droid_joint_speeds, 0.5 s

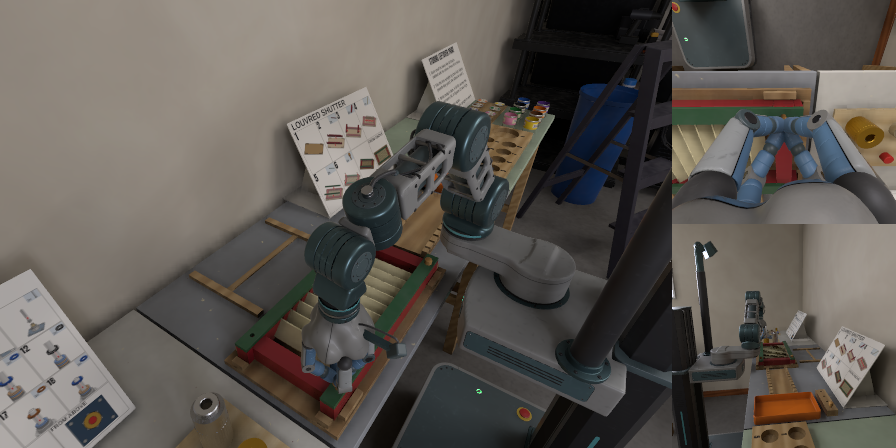R joints 4 -86 34 77 0 68 38, 290 441 100, 0 0 -100, 72 69 0, 1, tips 0 -10 155, 9 0 155, 0 10 155, -9 0 155. Torso joints 584. Base. Camera 84 774 696, 43 -68 -59, -84 -54 1

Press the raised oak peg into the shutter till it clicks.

[0.01, -0.01, 0.06, 0.04, 0.00, -0.10, 0.00, 1.00, 0.000, -0.031, 0.021, 0.044, 0.000, 0.034, 0.000, 0.045, 0.033, -0.045, 0.000, 0.034, 0.000, 0.000, 0.000, 0.000]
